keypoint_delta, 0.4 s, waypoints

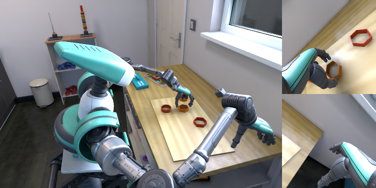R 359 502 505, 0 100 0, 97 0 25, 96, tips 15 -12 123, 21 106 124, 4 106 125, -13 107 122, -28 104 102. L 230 648 977, 0 100 -1, -99 -1 -10, 64, tips 15 -7 124, 24 -86 125, 6 -86 125, -10 -40 66, -21 -39 60. Base. Camera 696, -2 50 87, 100 5 0

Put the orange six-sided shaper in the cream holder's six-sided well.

R500500500500501498500501500 L500514500512500501488500499t500494500i500507500m500507500r500500499l501500500 B500500500
